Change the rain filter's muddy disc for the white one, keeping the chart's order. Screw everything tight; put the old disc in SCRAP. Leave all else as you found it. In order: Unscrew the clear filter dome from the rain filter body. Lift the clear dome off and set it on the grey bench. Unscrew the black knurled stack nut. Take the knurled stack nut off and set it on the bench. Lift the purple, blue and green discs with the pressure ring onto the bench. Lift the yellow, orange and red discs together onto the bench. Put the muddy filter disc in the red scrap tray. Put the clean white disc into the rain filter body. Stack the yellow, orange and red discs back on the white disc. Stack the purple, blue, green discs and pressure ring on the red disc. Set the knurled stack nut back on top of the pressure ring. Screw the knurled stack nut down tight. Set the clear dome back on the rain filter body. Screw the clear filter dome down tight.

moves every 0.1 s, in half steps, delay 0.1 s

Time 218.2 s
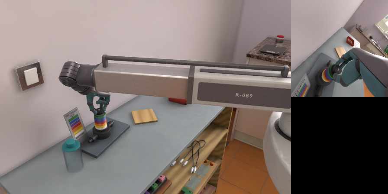C529 R450633462500600499564501577025t514527622i524567623m506567623r492528566l483531557e460584433

R499500502500418500500t500497500i500503500m500503500
R502500501500400500500t500494500i500507500m500507500r500500503l500500503
R502500501500390500500i500505500m500507500r500501505l500500505
R502500501499390502500m501504500r500501505l500499507
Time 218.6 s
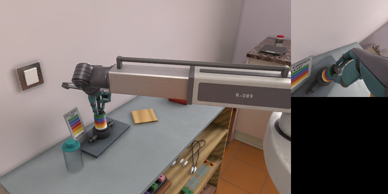C529 R450633462501600499513501599031t514524622i524571623m506570623r492528566l483531557e474584429

R500500500499390502500l500501508
R501500503499388502500i499500500r500501503
R501500503499388502500r499501503l500501504
R501500503498390504500r499501503
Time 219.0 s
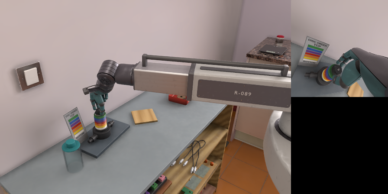C529 R450633461502600499438502579038t514521622i524574623m506574623r492529573l483531565e494583435

R501500503498390504500r499501503l500501502
R500502504497388501500r500501503l500501502
R498502504497388501500l500501502
R496500503497388501500l500501502
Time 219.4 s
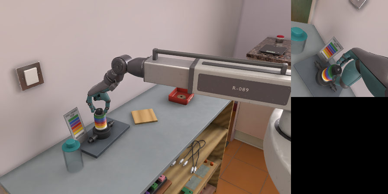C529 R450633461501600501401501511038t515521622i523574623m507574623r491531577l482532568e501583451

R499500502496388500500l500501502
R499500502496388498500t500503500i500498500m500498500l500500502
R499500502496388498500t500506500i500495500m500495500
R497500501496394498500i500495500m500495500
